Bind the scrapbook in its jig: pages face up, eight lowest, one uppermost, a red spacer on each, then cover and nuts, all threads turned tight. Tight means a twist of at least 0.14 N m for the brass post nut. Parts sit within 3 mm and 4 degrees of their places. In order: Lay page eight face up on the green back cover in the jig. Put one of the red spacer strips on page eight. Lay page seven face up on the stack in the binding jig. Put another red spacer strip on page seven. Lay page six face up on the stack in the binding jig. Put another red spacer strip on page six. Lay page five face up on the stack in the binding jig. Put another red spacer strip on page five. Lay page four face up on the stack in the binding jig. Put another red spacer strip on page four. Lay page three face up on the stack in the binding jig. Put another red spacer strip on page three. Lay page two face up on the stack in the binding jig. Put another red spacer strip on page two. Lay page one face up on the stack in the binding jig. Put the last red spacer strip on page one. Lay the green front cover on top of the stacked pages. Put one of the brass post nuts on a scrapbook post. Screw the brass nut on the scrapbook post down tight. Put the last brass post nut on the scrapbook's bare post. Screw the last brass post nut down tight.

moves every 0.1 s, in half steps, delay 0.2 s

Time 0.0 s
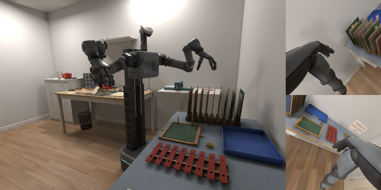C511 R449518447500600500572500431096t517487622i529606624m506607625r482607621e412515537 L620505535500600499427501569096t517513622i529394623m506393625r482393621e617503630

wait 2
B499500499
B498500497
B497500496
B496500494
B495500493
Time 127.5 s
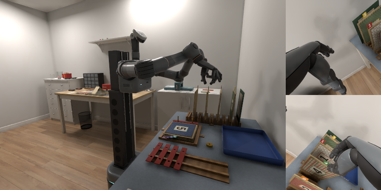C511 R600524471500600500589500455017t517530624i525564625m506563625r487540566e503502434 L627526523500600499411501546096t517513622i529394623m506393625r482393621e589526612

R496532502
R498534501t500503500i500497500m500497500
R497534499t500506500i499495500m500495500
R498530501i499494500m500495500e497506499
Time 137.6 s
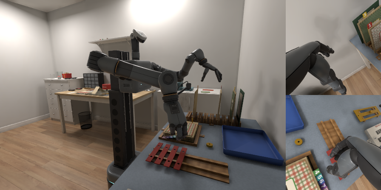C511 R536567390506593537517536408027t517525623i525568625m506568624r487541566e447491432 L627526523500600499411501546096t517513622i529394623m506393625r482393621e589526612

R497504477484464495500
R499504476486464494500
R499506476486464494500
R499506476487466496500
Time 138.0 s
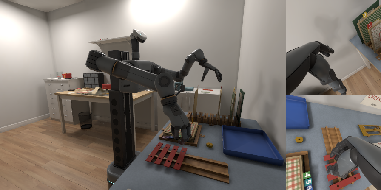C511 R535568384501596527542524413027t517525623i525568625m506568624r487541566e446491432 L627526523500600499411501546096t517513622i529394623m506393625r482393621e589526612

R499506476487464496500
R498506479486464494500
R497506477486466494500
R497506477486466494500
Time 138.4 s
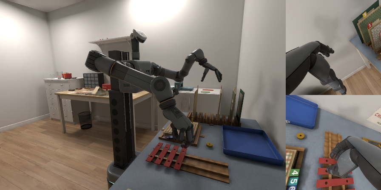C511 R535569378498599517565514425027t517525623i525568625m506568624r487541566e445491432 L627526523500600499411501546096t517513622i529394623m506393625r482393621e589526612

R497506477487464496500
R498506479487464496500
R498504479487468496500
R498504483489476497500
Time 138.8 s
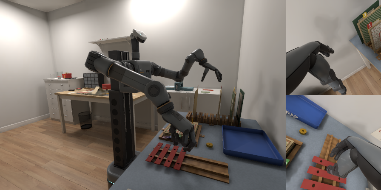C511 R534571373499600506583504444027t517525623i525568625m506568624r487541566e445492432 L627526523500600499411501546096t517513622i529394623m506393625r482393621e589526612

R499502489492484497500
hold
hold
hold
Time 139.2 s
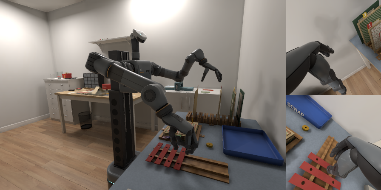C511 R534571370500600500589500455027t517525623i525568625m506568624r487541566e445493432 L627526523500600499411501546096t517513622i529394623m506393625r482393621e589526612

R502510499500498500500
R504520498
R504522498501498502500
R502518499501498502500
R502516499
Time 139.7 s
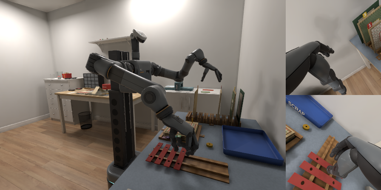C511 R534574370500600500590500456027t517525623i525568625m506568624r487541566e446495431 L627526523500600499411501546096t517513622i529394623m506393625r482393621e589526612

R500516500
R502512499
R505508497
R510504497
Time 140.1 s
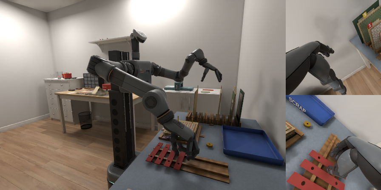C511 R535577370499600500590501456027t517525623i525568625m506568624r487541566e447497431 L627526523500600499411501546096t517513622i529394623m506393625r482393621e589526612

R510502497
R504500498
R498498501
R495500503
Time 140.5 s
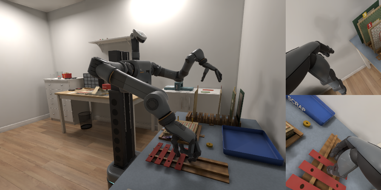C511 R536578369499600500590501456027t517525623i525568625m506568624r487541566e448499430 L627526523500600499411501546096t517513622i529394623m506393625r482393621e589526612

R495504503
R496508500
R499508498
R500506500
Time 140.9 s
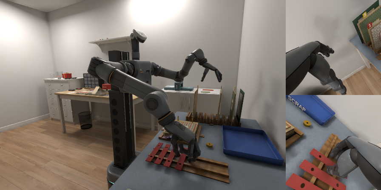C511 R535579370499600500590501456027t517525623i525568625m506568624r487541566e448499430 L627526523500600499411501546096t517513622i529394623m506393625r482393621e589526612

hold
hold
Rt500503500i500498500m500498500
Rt500505500i500495500m500496500
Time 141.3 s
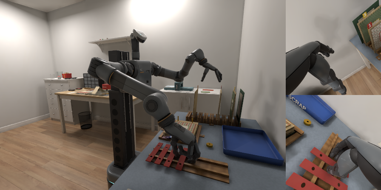C511 R535580370499600500590501456027t517525623i525568625m506568624r487541566e448499430 L627526523500600499411501546096t517513622i529394623m506393625r482393621e589526612

Rm500496500
Rt500504500i500495500m500496500
Rt500504500i500495500m500496500
Rt500499500i500500499m500496500
Rt501502499i500498499m500500499
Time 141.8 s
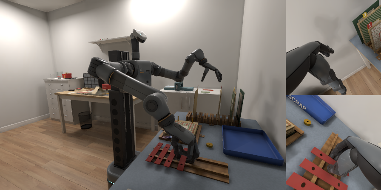C511 R535580370499600500590501456018t516529624i525563625m506564624r487541566e448499430 L627526523500600499411501546096t517513622i529394623m506393625r482393621e589526612

Rt501508498i500496499m500498499r500500498
Rt501514496i499494498m500497498r500500497
Ri499493498m500495498
R500498500r500500497
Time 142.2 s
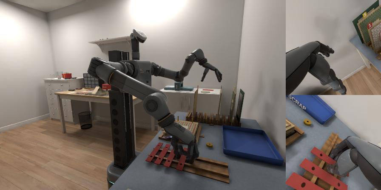C511 R535580369499600500590501456017t517530623i525562625m506563624r487541565e448499430 L627526523500600499411501546096t517513622i529394623m506393625r482393621e589526612

R502486504500498500500r500500497
R503470510500496500500
R507450526500488500500r500500497
R512440545500480500500
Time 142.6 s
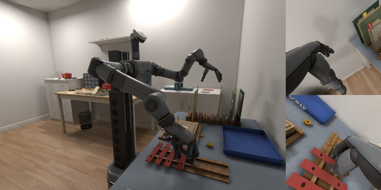C511 R536578370499600500590501457016t516531623i525562624m506563624r487541562e447497431 L627526523500600499411501546096t517513622i529394623m506393625r482393621e589526612

R519438562500472500500
R523446578502466499500r500501498
R526462590502462499500
R528480598502462499500
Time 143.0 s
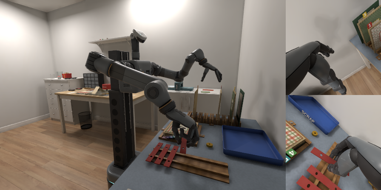C511 R539566381499600500596500473016t516531623i525562624m506563624r487541559e444489433 L627526523500600499411501546096t517513622i529394623m506393625r482393621e589526612

R531492603502462499500t502511497r500501498
R532496605502462499500
R530498602500460500500
R526500594500462500500
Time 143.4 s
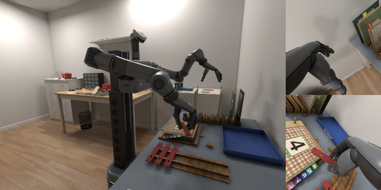C511 R545562402500600500600500500016t516531623i525562624m506563624r487542557e444487434 L627526523500600499411501546096t517513622i529394623m506393625r482393621e589526612

R525500588502462499500e516510492
R524500582503462501500
R524498577502462499500
R520500573500462500500
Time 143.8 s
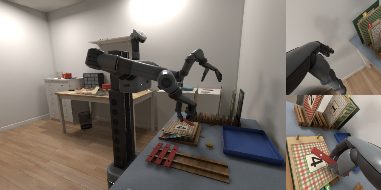C511 R550562419500600500597500525016t517531623i525562624m506563624r486542556e445489433 L627526523500600499411501546096t517513622i529394623m506393625r482393621e589526612

R519498567500462500500
R518498561502462499500
R515498551502462499500
R512500545500462500500
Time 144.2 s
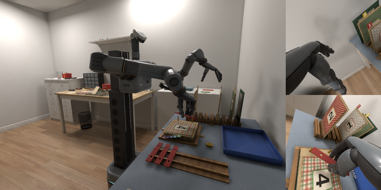C511 R556562437500600500584500555016t517531623i525562624m506563624r486542556e452495429 L627526523500600499411501546096t517513622i529394623m506393625r482393621e589526612

R512502541500462500500
R512502537502462499500
R510504533502464499500
R507508526500468500500
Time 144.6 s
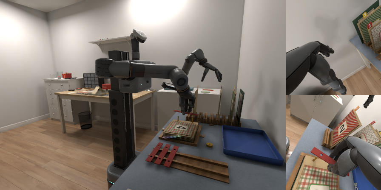C511 R559562446500600500565500576016t517531623i525562624m506563624r486542556e459502428 L627526523500600499411501546096t517513622i529394623m506393625r482393621e589526612

R505508518500476500500
R503506510500484500500
R500502504500492500500
hold
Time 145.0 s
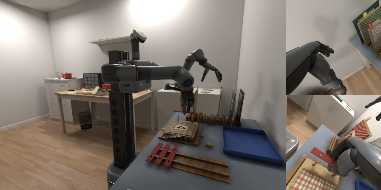C511 R560563451500600501547499588016t517531623i525562624m506563624r486542556e464507427 L627526523500600499411501546096t517513622i529394623m506393625r482393621e589526612

R500500500
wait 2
R499502498
R498504496499500503500
R499506494
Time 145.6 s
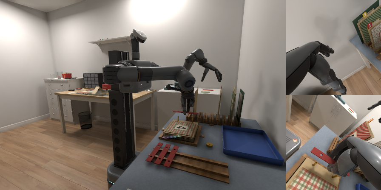C511 R560564452500600501545500589016t517531623i525562624m506563624r486542556e465507427 L627526523500600499411501546096t517513622i529394623m506393625r482393621e589526612

R498506492498500501500
R498506492498500501500
R496506493499502503500
R496506493499502503500
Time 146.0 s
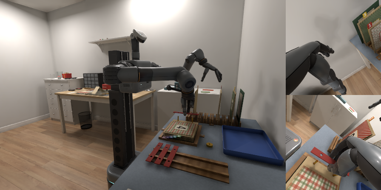C511 R560565450499600500545501589016t517531623i525562624m506563624r486542556e465507427 L627526523500600499411501546096t517513622i529394623m506393625r482393621e589526612

R496506493
R498506492496500502500
R499506494
R500506496498500501500
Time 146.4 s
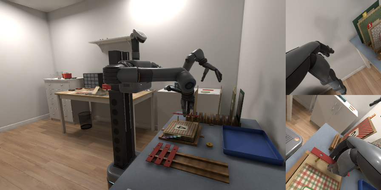C511 R559566449497600499546502589016t517531623i525562624m506563624r486542556e465508427 L627526523500600499411501546096t517513622i529394623m506393625r482393621e589526612

R498508496496500502500
R499510498
R501510502496500502500
R501510502495500503500
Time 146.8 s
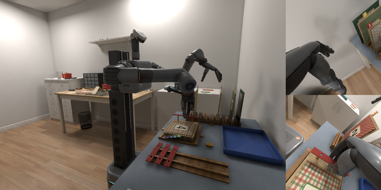C511 R559568447496600496546505589016t517531623i525562624m506563624r486542556e466508427 L627526523500600499411501546096t517513622i529394623m506393625r482393621e589526612

R500510500495500503500
R498510501496500502500
R499510503496500502500
R501510502495500503500
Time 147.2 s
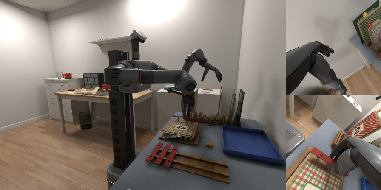C511 R559570447494600494546509588016t517531623i525562624m506563624r486542556e466509427 L627526523500600499411501546096t517513622i529394623m506393625r482393621e589526612

R501510502e509496500
R500508500496500502500
R500504500
hold
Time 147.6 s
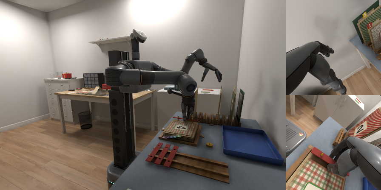C511 R559573448492599491546512588016t517531623i525562624m506563624r486542556e468509427 L627526523500600499411501546096t517513622i529394623m506393625r482393621e589526612

R500500500
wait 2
Rt501509498i500495499m500496499
Rt500503500i500498500m500499500
Rt500499500i500501500m500501500
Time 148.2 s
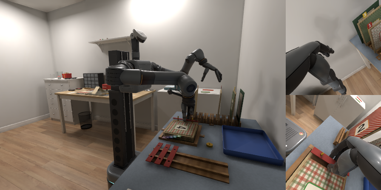C511 R559573447492599490546513588016t517531623i525562624m506563624r486542556e468509427 L627526523500600499411501546096t517513622i529394623m506393625r482393621e588526612

Rt500499500m500501500
Rt500498500i500502500m500502500
Rt500498500i500503500m500503500
Rt500497500
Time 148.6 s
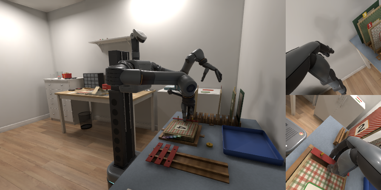C511 R559573447492599490546513588019t516529623i525564625m506564624r486542556e468509427 L627526523500600499411501546096t517513622i529394623m506393625r482393621e588526612

Rt500498500i500503500m500502500r500499503
Rr500498506
Rt501499500i500502500m500501500r500497507
Rm500501500r500499506
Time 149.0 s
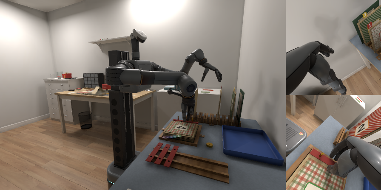C511 R559573447492599490546513588025t516526623i525567625m506567624r487542558e468509427 L627526523500600499411501546096t517513622i529394623m506393625r482393621e588526612

Rr500500505
hold
hold
hold
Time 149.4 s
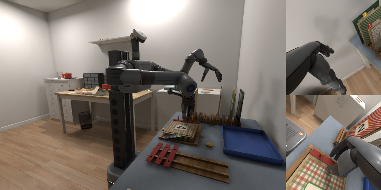C511 R559573447492599490546513588027t517526623i525568625m506568624r487540565e468509427 L627526523500600499411501546096t517513622i529394623m506393625r482393621e588526612

hold
R500496500
R498480501500504500500
R498462501499508498500t500502500i500497500m500498500
R500450500499516498500t500505500i499495500m500495500
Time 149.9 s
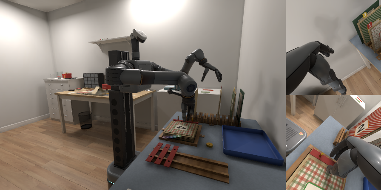C511 R559571448492599490547513587027t517525623i525569625m506568624r487540566e467508427 L627527523500600499411501546096t517513622i529394623m506393625r482393621e588526612

R500442500501524497500
R499438498501532497500t500503500m500499500
R500436500501536497500t500507499i500496499m500497499r500500498
R500438500501538497500t499500500i500499500m500499500r500500501
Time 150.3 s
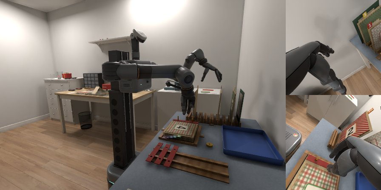C511 R559559447492599491561512578018t517530623i525564625m506564624r487540566e462501427 L627526523500600499411501546096t517513622i529394623m506393625r482393621e588526612

R500438500501538497500t500504499i500497499m500497499r500500499
R499438498501538497500t500498500i500501500m500500501r500500501
R499438498500538496500
R500438500500538496500t500497501
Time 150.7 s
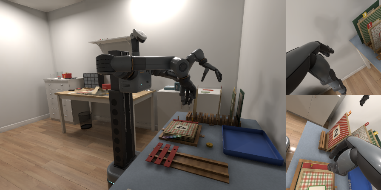C511 R559548448492600494579510561013t517533623i525561624m506562624r487540566e458495428 L627526523500600499411501546096t517513622i529394623m506393625r482393621e589526612

R503438501501536497500
R513438503501536497500
R528438501501538497500
R550446506501536497500
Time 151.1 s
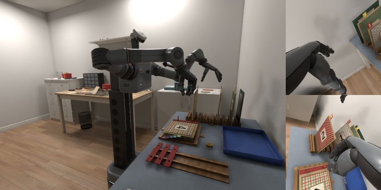C511 R560532448494600496594507533016t517530624i525563624m506563625r487540566e452488431 L627526523500600499411501546096t517513622i529394623m506393625r482393621e589526612

R570456509501536497500
R587472511500534496500e594530485
R599486512498532496500e604530491
R602498515498530496500e608528500
